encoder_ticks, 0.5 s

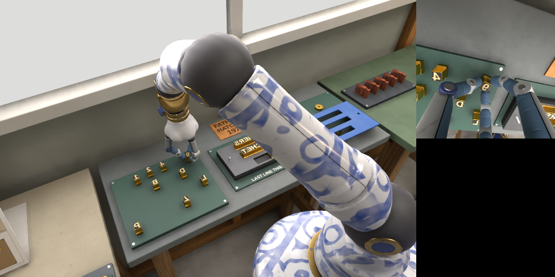R joints -23 45 -40 96 31 52 101, 544 -56 27, -3 -4 -100, -65 -76 5, 19, tips 0 -16 147, 16 9 147, -16 9 147. Torso joints 528. Base. Camera 89 346 665, 49 -53 -69, -78 -63 -6
1791,2561,1596,3141,2404,2644,3202,19,0,-16,147,16,9,147,-16,9,147,528,0,0,2048

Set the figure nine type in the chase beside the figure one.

1791,2561,1596,3141,2404,2644,3202,0,0,-7,143,4,3,141,-4,3,141,528,0,0,2048
